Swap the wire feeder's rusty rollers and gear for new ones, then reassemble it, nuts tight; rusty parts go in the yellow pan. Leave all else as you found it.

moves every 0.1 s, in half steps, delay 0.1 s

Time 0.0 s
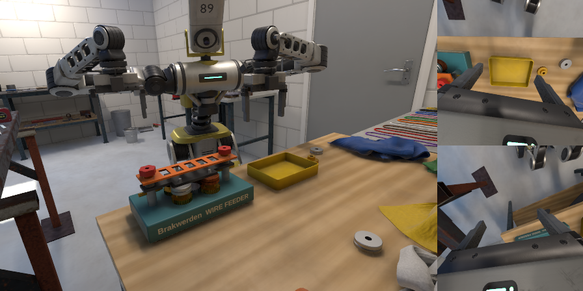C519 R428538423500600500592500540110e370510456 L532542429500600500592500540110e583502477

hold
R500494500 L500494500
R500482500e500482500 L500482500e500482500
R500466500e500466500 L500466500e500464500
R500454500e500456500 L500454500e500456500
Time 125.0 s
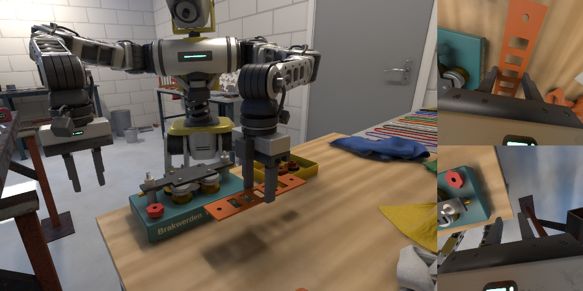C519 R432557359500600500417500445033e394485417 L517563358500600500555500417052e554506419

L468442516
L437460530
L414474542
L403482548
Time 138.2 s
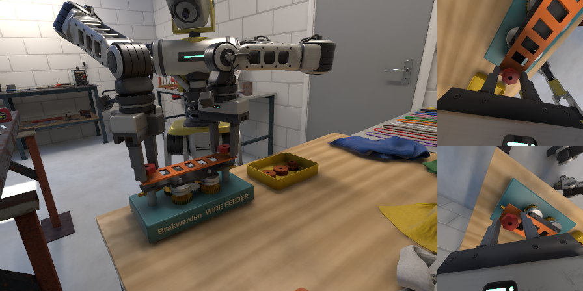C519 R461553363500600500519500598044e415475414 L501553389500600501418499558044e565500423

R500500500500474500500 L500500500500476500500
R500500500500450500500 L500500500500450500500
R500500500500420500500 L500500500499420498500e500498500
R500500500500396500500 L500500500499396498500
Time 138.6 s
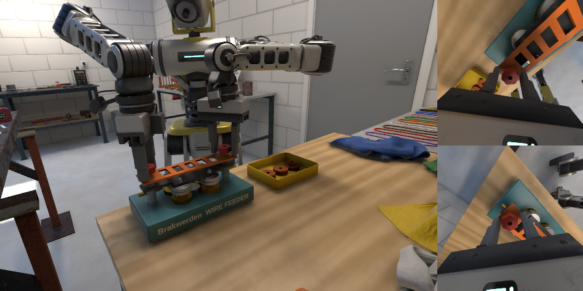C519 R461553363500600501482499598044e414477413 L501553389500600500403500525044e565500423

R500500500500386500500 L498498501500386500500
R500500500500384500500 L500500500500384500500
R500500500499384498500 L500500500500384500500e500502500
R500500500500384500500 L500500500500384500500
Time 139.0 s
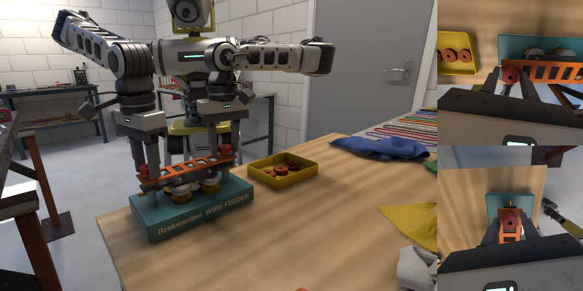C519 R461553363500600501413500550044e412480413 L501553389499600500418500443044e565501423

R500498500500384500500 L500498500500384500500
R500500500500384500500 L500500500500384500500e500500500
R500500500500384500500 L500500500500384500500
R500500500500384500500 L500500500500384500500
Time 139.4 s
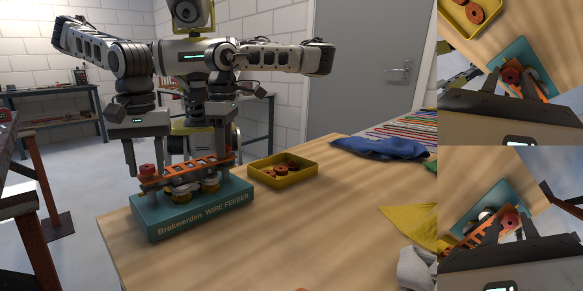C519 R461553363500600501403500476044e411482413 L501553389500600500480499402044e565502423

R500500500500384500500e496502502 L500500500500384500500
R500500500500384500500 L500500500500384500500
R500500500499384498500 L500500500500384500500e497502499
R500502500500384500500 L500500500500384500500
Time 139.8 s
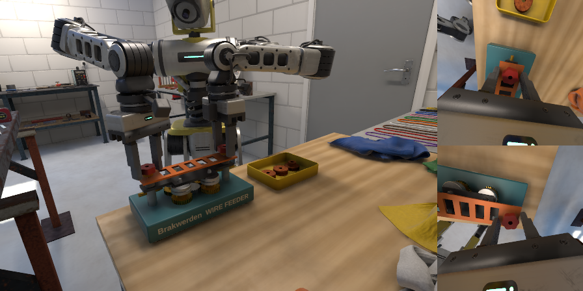C519 R461553363499600500456500410044e411484412 L501553389500600499562500422044e564503423

R500500500500384500500 L500500500500384500500
R500500500500384500500 L501500502500384500500
R500500500500384500500 L500500500500384500500e500500500
R500500500500384500500 L500500500500384500500
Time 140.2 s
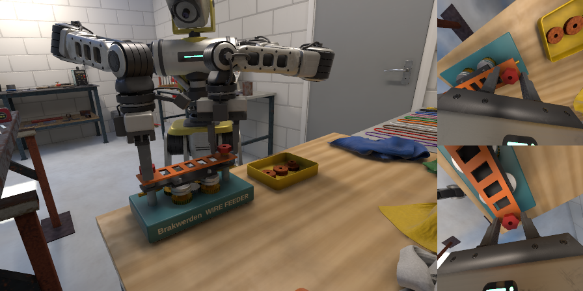C519 R461553363500600500540500408044e410486412 L501553389500600500600500497044e564505423

R500500500500384500500 L502500499500384500500
R500500500500384500500 L500500500500384500500
R500500500500384500500 L500500500500384500500
R500500500500388500500 L500500500498388501500e501508502
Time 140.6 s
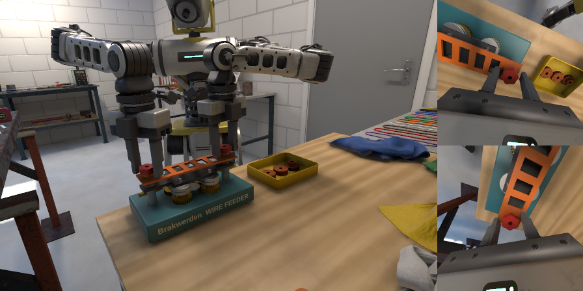C519 R461553363500600500596500472044e409488412 L501553389501600500566499575044e564506423

R500500500500408500500 L500500500500408500500
R500500500500434500500 L500500500500434500500
R500500500500464500500 L500500500500464500500
hold
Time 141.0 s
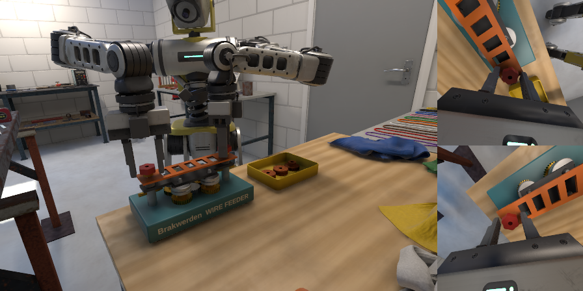C519 R461553363501600500595500532044e409489412 L501553389500600500511500599044e563507423

hold
hold
R500500500500500500460 L500500500500500500460
R500500500500500500460 L500500500500500500460
R500500500500500500468 L500500500500500500460
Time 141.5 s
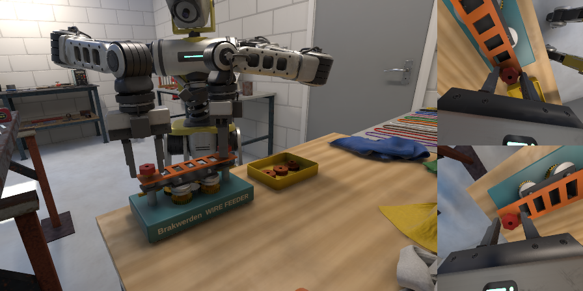C519 R461553363500600500594500534032e409489412 L501553389500600500509500600032e563508423

L500500500500500500490
R500500500500514500500 L500500500500514500490
R500500500500536500500e501488502 L500500500500536500490
R500500500500566500500 L500500500500566500500e502490499
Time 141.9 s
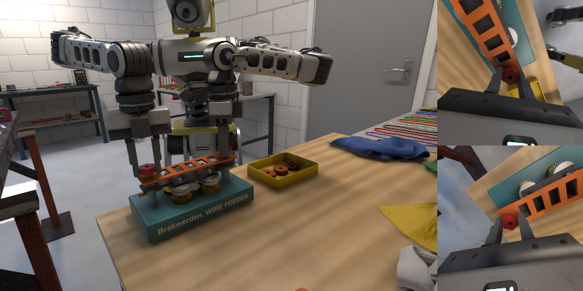C519 R461553363500600500596500526032e409488412 L501553389500600500517500599032e563507423

R500500500500594500500 L500500500500594500500
R500500500500610500500 L500500500500610500500
R500500500500614500500 L500500500500614500500
R500500500500616500500 L500502500500616500500e502490499
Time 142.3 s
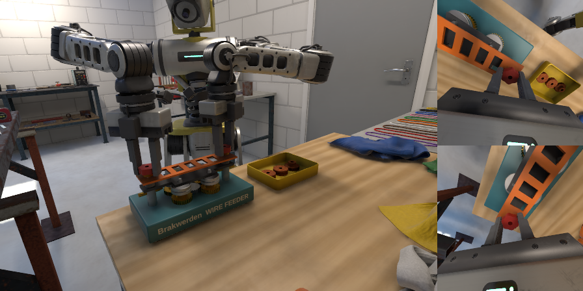C519 R461553363500600500594500467032e409487412 L501553389500600500570500572032e564506423

R500500500500616500500 L500502500501616502500
R500500500500616500500 L500502500500616500500
R498500501500618500500 L500502500500616500500
R498500501500618500500 L500502500502616499500e499490498
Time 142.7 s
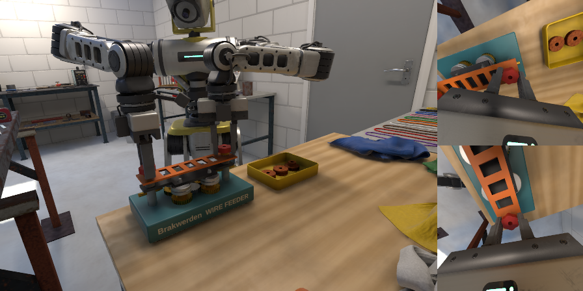C519 R461553363500600500536500407032e410486412 L501553389500600499600500493032e564504423

R498500501500616500500 L500502500502616499500
R498500501500616500500e504490500 L501502502500616500500
R498500501499616498500 L501502502502618499500
R498500501499616498500 L501502502502618499500
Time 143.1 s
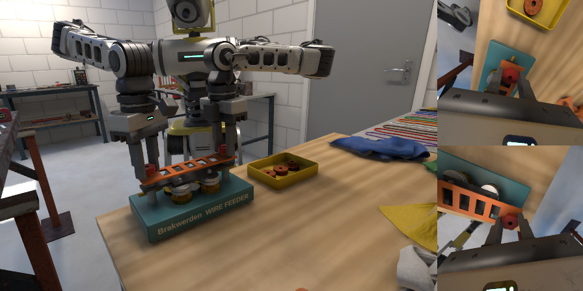C519 R461553363500600500451500413032e411484412 L501553389500600499559499419032e564503423

R499500503500616500500 L500502500502616499500
R499500503500616500500e505484502 L500502500502616499500e499490498
R499500503502616499500 L500502500500616500500
R499500503502616499500 L500502500500616500500
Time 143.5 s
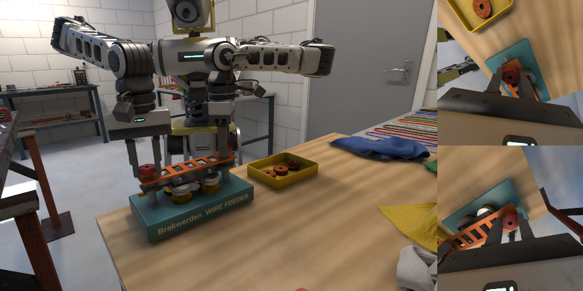C519 R461553363500600500400500492032e412481413 L501553389500600500465500406032e565501423

R499500503500616500500 L500502500502616499500
R501500502500616500500 L500502500500616500500
R501500502499618498500 L500502500500616500500e503492501
R501500502499616498500 L500502500499616498500
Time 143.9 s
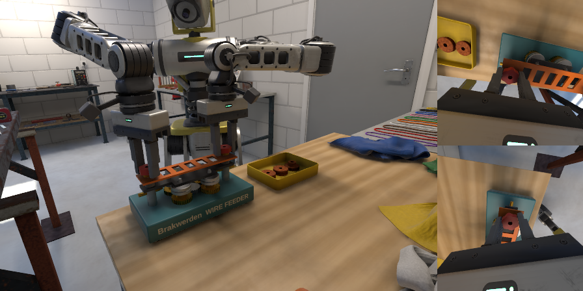C519 R461553363499600500422500563032e413480413 L501553389499600500410499456032e565501423

R501500502499616498500 L500502500499616498500
R501500502499604498500e509480504 L500504500500604500500
R501500502499580498500 L500504500500582500500
R501500502500550500500 L500504500499552498500
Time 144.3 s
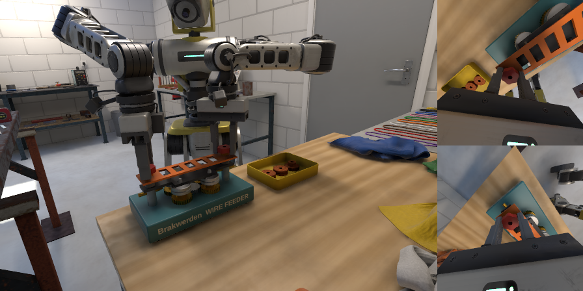C519 R461553363500600500502500600032e415476413 L501553389499600500410499544032e565500423

R500500500500522500500 L500502500499522498500
hold
hold
R500500500500500500512 L500502500500500500512
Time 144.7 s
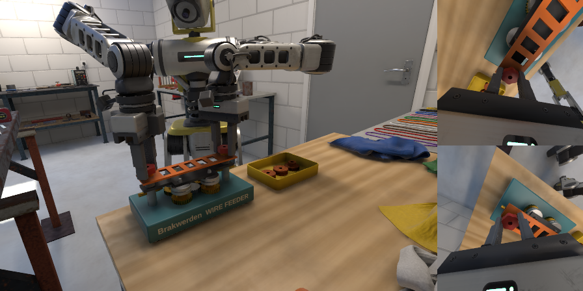C519 R461553363500600500518500598032e415476414 L501553389500600500418500558032e565500423

hold
hold
hold
R500500500500496500500 L500500500499496498500
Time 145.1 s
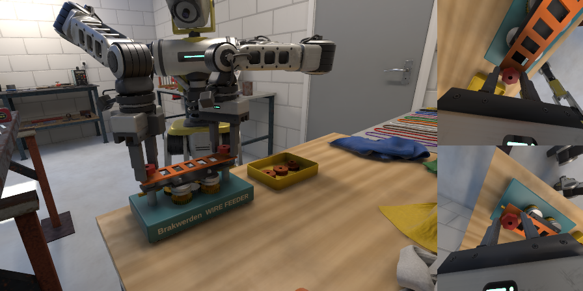C519 R461553363500600500518500598044e415476414 L501553389500600500419500558044e565500423

R500500500500476500500 L500500500499476498500
R500500500500450500500 L500500500500450500500e503496501
R500500500500420500500 L500500500500420500500
R500500500500396500500 L500500500500396500500
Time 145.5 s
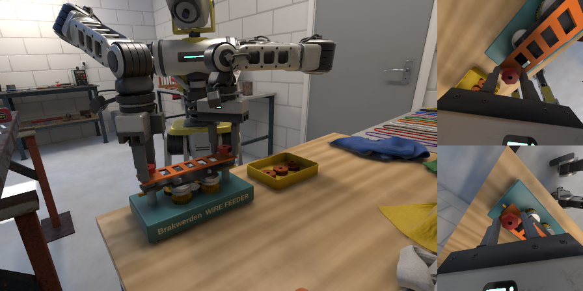C519 R461553363500600500492500600044e415476413 L501554389500600500406500534044e565500423

R500500500499386498500 L497500499500386500500
R500502500500384500500 L500500500500384500500e500500500
R500502500500384500500 L500500500500384500500
R503500501500384500500 L500500500500384500500
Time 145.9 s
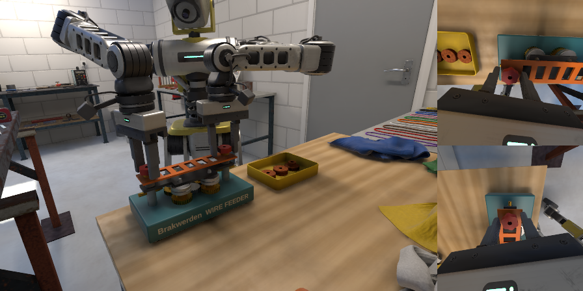C519 R461553363500600500420500559044e412479413 L501553389500600500412500452044e564501423

R500500500500384500500 L500502500500384500500
R500500500500384500500 L500500500500384500500
R500500500500384500500 L500500500500384500500e500500500
R500500500499384498500 L500500500500384500500
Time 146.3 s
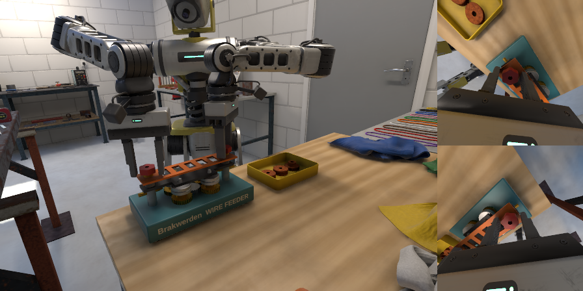C519 R461553363500600500403500477044e411482413 L501554389500600500480500402044e564503423

R500500500499384498500 L500500500500384500500
R500500500500384500500e498502501 L500500500500384500500
R500500500500384500500 L500500500500384500500
R500500500500384500500 L500500500500384500500e500500500
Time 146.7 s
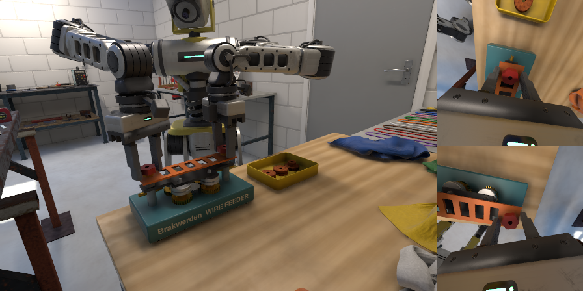C519 R461553363500600500465500406044e410484412 L501554389500600500570500429044e564504423

R500500500500384500500 L500500500502384499500
R500500500500384500500 L500500500500384500500
R500500500500384500500 L500500500500384500500
R500500500500384500500 L500500500500382500500
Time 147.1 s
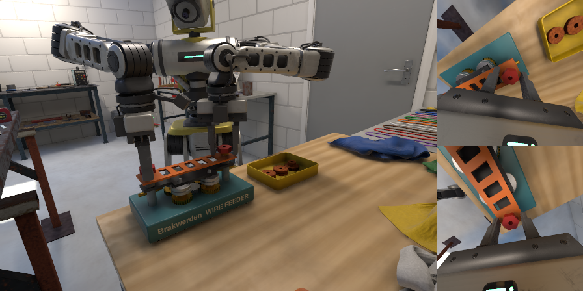C519 R461553363500600501540501408044e410486412 L501554389500600500600500497044e564504423

R500502500500384500500 L500500500500382500500e504504503
R500502500500384500500 L500500500500384500500
R500500500500384500500 L500500500500384500500
R500500500500388500500 L500500500500388500500
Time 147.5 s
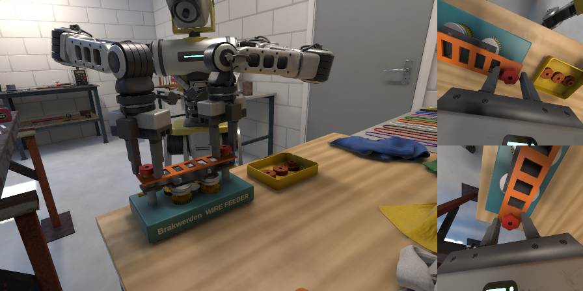C519 R461553363500600500598500482044e409489412 L501554389500600500557500582044e564507423

R499500498500408500500 L500500500500408500500
R500500500500434500500 L500500500500434500500e500500500
R500500500500464500500 L500500500500464500500
hold
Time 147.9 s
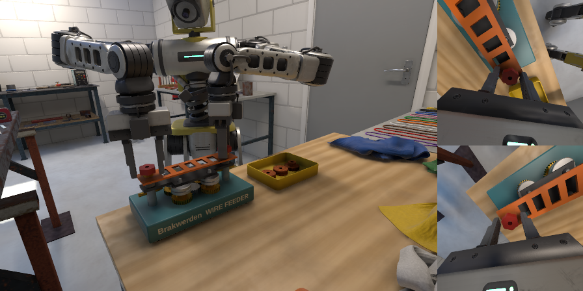C519 R461553363500600500595500532044e409489412 L501554389500600500511500599044e564508423

hold
hold
R500500500500500500460 L500500500500502500460
R500500500500500500460 L500500500500500500460
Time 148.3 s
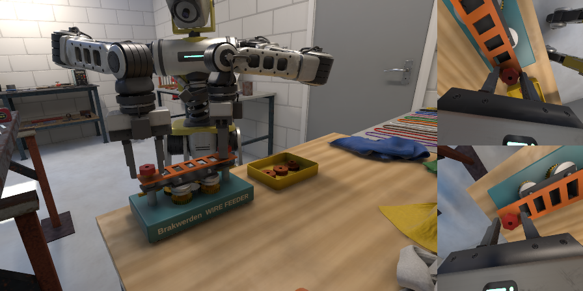C519 R461553363500600500594500534032e409490412 L501554389500600500509500600032e564507423

R500500500500500500468 L500500500500500500468
hold
R500500500500514500500 L500500500500514500500
R500500500500536500500e501488502 L500500500500536500500
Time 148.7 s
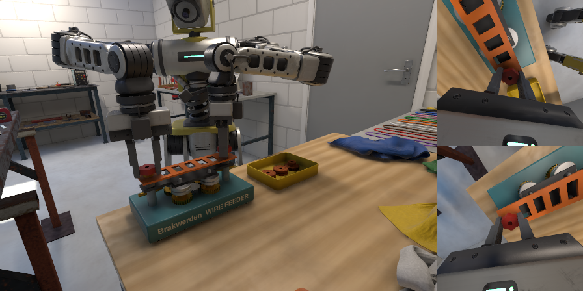C519 R461553363500600500595500533032e409490412 L501554389500600500510500599031e564507423

R500500500500564500500 L500500500500566500500
R500500500500594500500 L500500500500594500500
R500500500500610500500 L500500500500610500500
R500500500500616500500 L500500500500614500500e502490499
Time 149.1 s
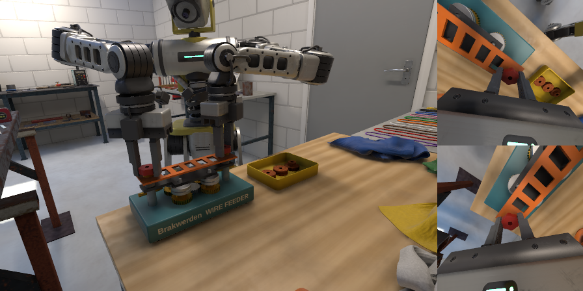C519 R461553363500600500594500467032e410488412 L501554389500600500570500572031e564507423

R500500500500616500500 L500500500500616500500
R500500500500616500500 L500500500500616500500
R500500500500616500500 L500500500500616500500e502488499
R500500500500616500500 L500500500500616500500
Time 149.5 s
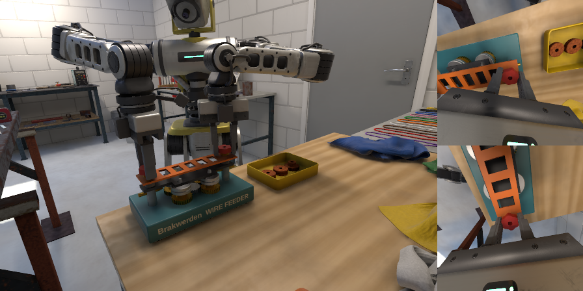C519 R461553363500600500545500411032e410487412 L501554389500600500600500504031e564505423

R500500500500616500500 L500500500500616500500
R498500501500616500500 L500500500500616500500
R498500501500616500500e503486501 L500500500500618500500
R498500501500618500500 L500500500501618502500
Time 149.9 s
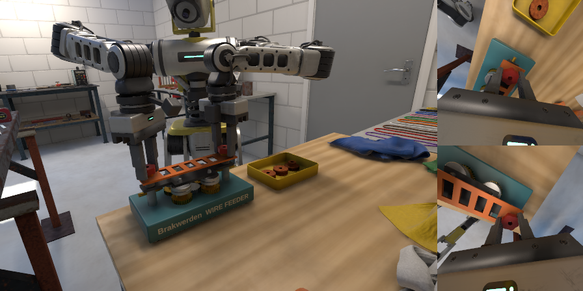C519 R461554363500600500461500408032e410486412 L501554389500600500567500426031e564504423

R500500500500618500500 L500500500501616502500
R499500503500616500500 L500500500500616500500e499490498
R499500503500616500500 L500500500500616500500
R499500503500616500500 L498500501502616499500
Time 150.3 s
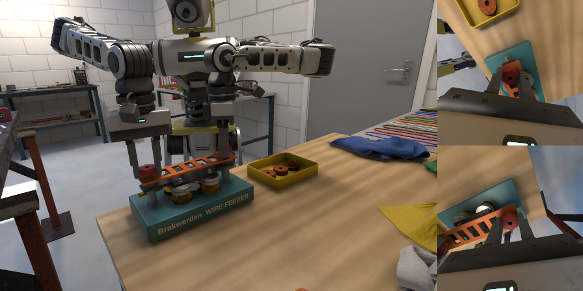C519 R461554363500600500402500481032e411483413 L501554389500600500475500403031e564502423

R501500502500616500500 L500500500502616499500
R501500502500616500500e508484503 L500498500502616499500e497492499
R501500502500616500500 L500498500502616499500
R501500502500616500500 L500498500502616499500
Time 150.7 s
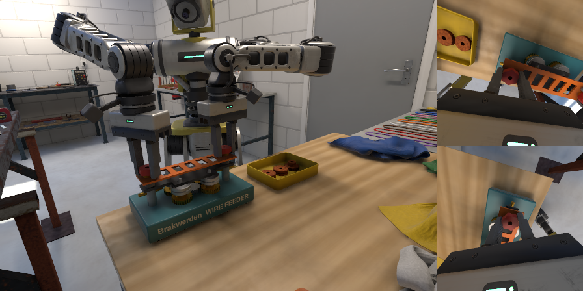C519 R461554363500600500423500563032e412480413 L501554389500600500410500456031e565501423

R501500502500616500500 L500498500502616499500
R501500502499616498500 L501498502502616499500e496490497
R501500502499604498500 L501498502501604497500
R500500500499580498500 L501498502499582498500
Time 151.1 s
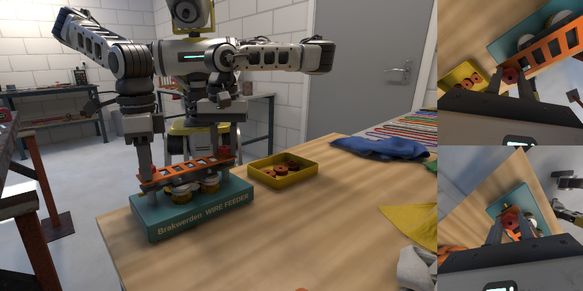C519 R461554363500600500487500599032e413478413 L501554389500600500404500529031e565500423

R500500500499550498500 L501498502499552498500
R500500500499522498500 L501498502499522498500
hold
hold
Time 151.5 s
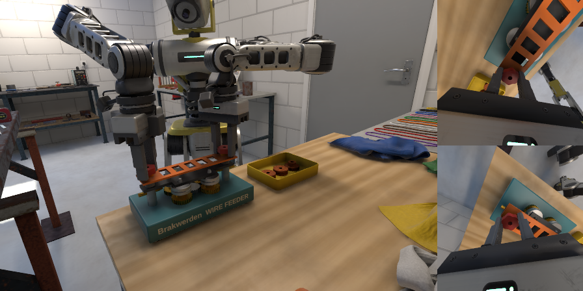C519 R461554363500600500518500598032e414477413 L501554389500600500418500558031e565500423

R500500500500500500512 L501498502499500498512
hold
hold
R500500500
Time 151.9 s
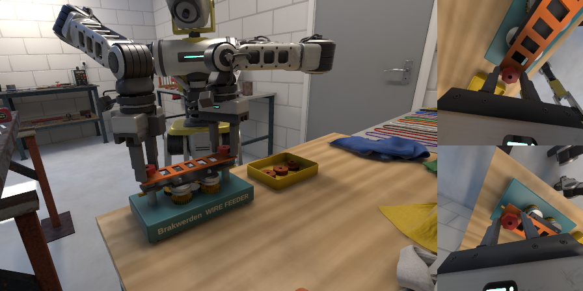C519 R461554363500600500518500598044e414477413 L501553389500600500419500558043e565500423

R500500500499496498500 L499500498500496500500
R500498500499476498500 L500500500500476500500
R500498500500450500500 L500500500500450500500
R500500500501420502500e500504500 L500502500500418500500
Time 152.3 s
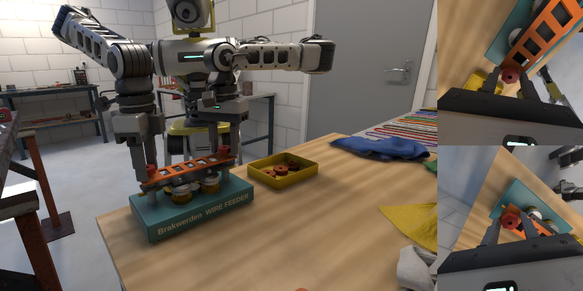C519 R461553363501600500505500600044e414477413 L501553389500600500412500547043e564500423

R500502500500396500500 L500502500500396500500e500498500
R500500500500386500500 L500500500500386500500
R500500500500384500500 L500498500500384500500
R500500500500384500500 L500500500500384500500
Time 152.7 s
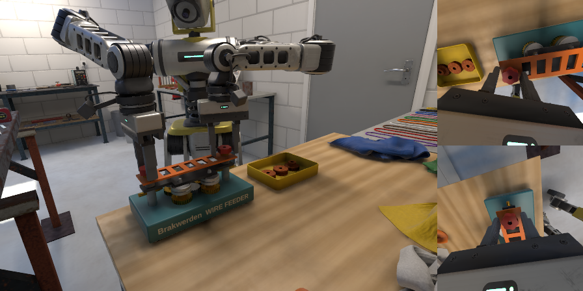C519 R461553363500600500434500575044e413479413 L501553389500600500404500472044e564500423

R500500500500384500500 L500502500500384500500
R500500500500384500500 L500500500500384500500e500500500
R500500500500384500500 L500500500500384500500
R500500500500384500500 L500500500500384500500
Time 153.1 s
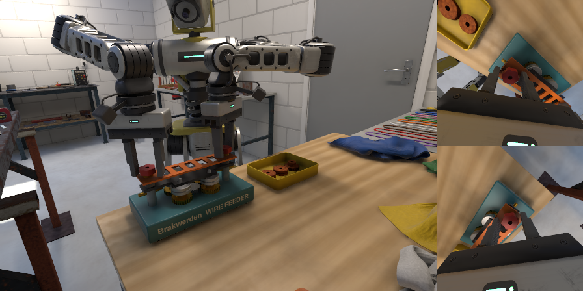C519 R461553363500600501401500487044e411483412 L501554389500600500470500405044e564502423

R500500500500384500500 L500500500500384500500
R500500500500384500500 L500500500500384500500e500502500
R500500500499384498500 L500500500500384500500
R500500500499384498500e496504500 L500500500500384500500
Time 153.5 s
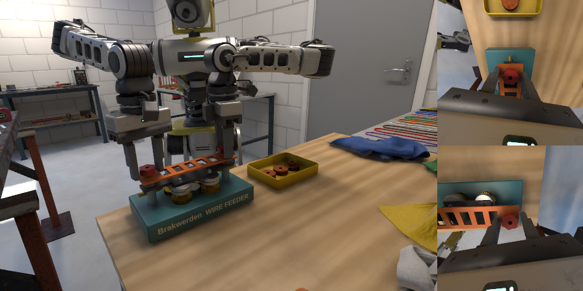C519 R461553363500600500446500416044e410485412 L501554389500600500553500415044e564503423

R500500500500384500500 L500500500500384500500
R500500500500384500500 L500500500500384500500e500500500
R500502500500384500500 L500500500500384500500
R500500500500384500500 L500500500500384500500
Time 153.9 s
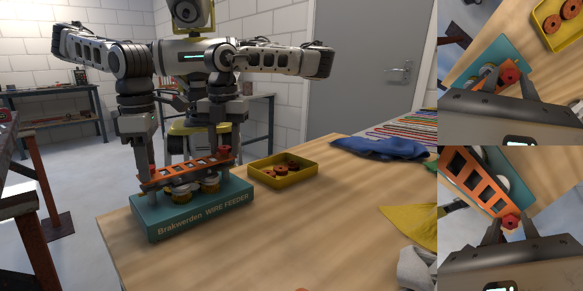C519 R461554363500600500519500402044e410486412 L501554389500600500597500476044e564504423

R500500500500384500500 L500500500500384500500
R500500500500384500500 L500500500500384500500
R500500500498384501500 L500500500500384500500e501508502
R500500500500384500500 L500500500500384500500
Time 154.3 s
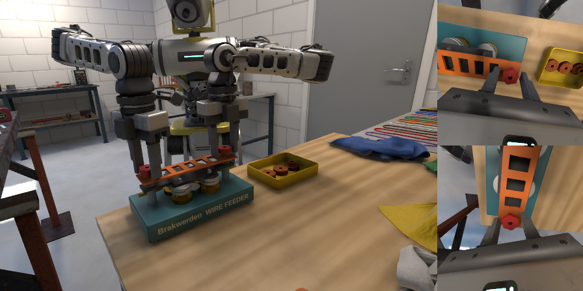C519 R461554363500600500588500452044e409488412 L501554389500600500581500559044e564506423

R500500500500388500500 L500500500500388500500
R500500500500408500500 L500500500500408500500e500502500
R500500500500434500500 L500500500500434500500
R500500500500464500500 L500500500500464500500
